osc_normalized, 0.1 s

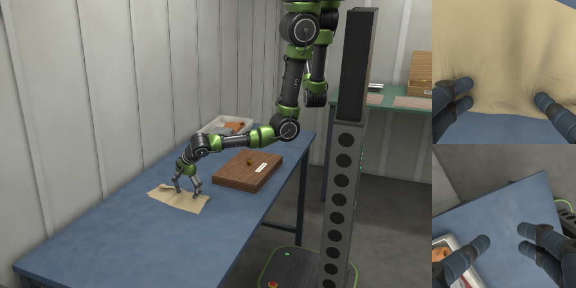R 278 -510 1128, -1 0 -100, -95 30 1, 30, tips 0 -24 146, 12 23 147, -12 23 147. L 456 434 877, 0 0 -100, 100 -6 0, 67, tips 0 42 146, 12 -41 147, -12 -41 147. Base. Camera -280 1716 1690, 39 -84 -38, -91 -42 -1

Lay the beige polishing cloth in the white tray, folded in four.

[0.004, -0.005, -0.003, 0.000, 0.000, 0.000, 0.52, 0.000, 0.000, 0.000, 0.000, 0.000, 0.000, 0.000, 0.000, 0.000, 0.003, -0.004, 0.000, 0.000, 0.000, 0.000, -0.05, 0.000, 0.000, 0.000, 0.000, 0.000, 0.000, 0.000, 0.000, 0.000, -0.055, 0.037, 0.000]
